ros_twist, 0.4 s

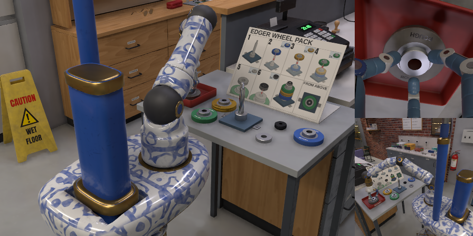R 542 319 46, 1 0 -100, 31 95 0, 43, tips 0 -29 146, 27 15 146, -26 15 146. Base. Camera -687 -736 726, 66 60 -45, 67 -74 -2

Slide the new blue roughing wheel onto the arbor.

twist: {linear: {x: -0.001, y: -0.056, z: 0.164}, angular: {x: 0.00, y: 0.00, z: 0.00}}
gripper: {position: 0.057}
thumb: {thumb_x: 0.000, thumb_y: -0.014, thumb_z: 0.000}
index: {index_x: 0.012, index_y: 0.008, index_z: 0.000}
middle: {middle_x: -0.014, middle_y: 0.008, middle_z: 0.000}
cmd_vel: {linear: {x: 0.000, y: 0.000}, angular: {z: 0.000}}
